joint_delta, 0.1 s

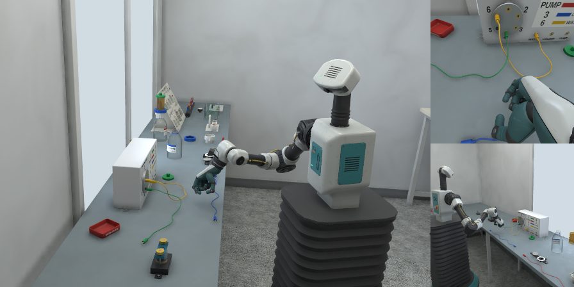R joints -4 48 126 39 -79 80, 428 -325 74, 9 52 -85, 73 -61 -30, 14, tips 17 26 107, 17 67 108, 6 43 74, -10 41 65, -22 39 60. Torso joints 318. Base. Camera 783 1372 896, -21 -92 -32, -98 21 5

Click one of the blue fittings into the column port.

R461494534469546381501t500500500i499500500m500500500r500500499l500500500 B500500500
